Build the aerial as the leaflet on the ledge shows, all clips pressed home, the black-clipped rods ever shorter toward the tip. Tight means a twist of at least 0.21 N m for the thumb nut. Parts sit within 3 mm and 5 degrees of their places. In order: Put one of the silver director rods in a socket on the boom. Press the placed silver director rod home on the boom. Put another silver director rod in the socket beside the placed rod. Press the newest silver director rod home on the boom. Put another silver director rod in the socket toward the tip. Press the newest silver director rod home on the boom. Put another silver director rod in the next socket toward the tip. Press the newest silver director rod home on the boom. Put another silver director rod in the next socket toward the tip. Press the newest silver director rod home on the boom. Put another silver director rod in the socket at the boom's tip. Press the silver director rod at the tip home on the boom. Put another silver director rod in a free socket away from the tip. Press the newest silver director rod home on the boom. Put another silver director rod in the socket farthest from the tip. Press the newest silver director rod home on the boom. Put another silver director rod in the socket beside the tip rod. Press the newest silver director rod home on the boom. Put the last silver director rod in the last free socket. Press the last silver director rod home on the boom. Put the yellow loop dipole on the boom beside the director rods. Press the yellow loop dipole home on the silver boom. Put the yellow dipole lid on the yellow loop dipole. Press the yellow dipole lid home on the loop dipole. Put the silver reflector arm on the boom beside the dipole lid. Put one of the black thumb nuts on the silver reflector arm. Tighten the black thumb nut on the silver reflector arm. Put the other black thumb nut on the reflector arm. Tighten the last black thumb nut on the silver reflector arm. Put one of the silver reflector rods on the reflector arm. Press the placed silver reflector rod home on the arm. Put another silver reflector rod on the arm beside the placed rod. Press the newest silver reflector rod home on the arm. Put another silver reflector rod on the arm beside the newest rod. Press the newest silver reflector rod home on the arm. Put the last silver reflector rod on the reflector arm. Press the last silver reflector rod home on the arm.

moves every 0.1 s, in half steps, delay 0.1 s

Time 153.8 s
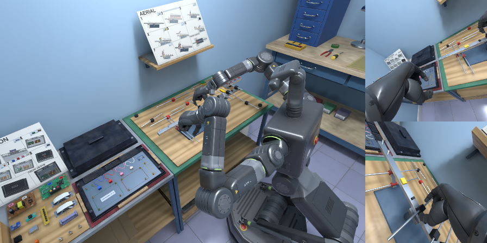C541 R513691509496600504407495536019t514523625i515570626m507544568r490542559l478541553e607642539 L496653412492599506582510444015t515474624i516432625m506456574r490460566l478460560e514660338

R478498511494500494500m500500502r500499505
R480500507496500494500m500500502r500500504l500500502
R488502504m500500502
R498504502l500500502
R502510502m500500502r500500501
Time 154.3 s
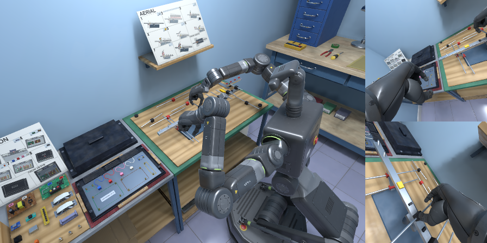C541 R507692511500600500407500536018t515523624i515570626m506544572r490540565l478540558e603644537 L496653412492599506582510444015t515474624i516432625m506456574r490460566l478460560e514660338

R502514502m500500502l501500501
R502522502
R500528500t500501500l501499501
R500534500
R500540500
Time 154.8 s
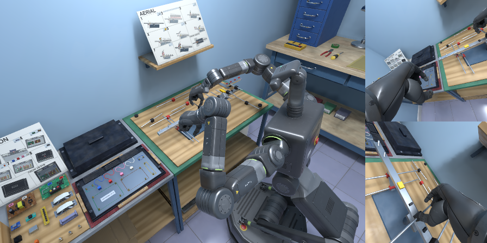C541 R507692511500600500407500536018t514523624i515570626m506543574r490540566l479539560e602645537 L497653412492599507582511444015t515474624i516432625m506456574r490460566l478460560e514660338

R502540506
R502540512
R496538512
R490538506t502500502
hold
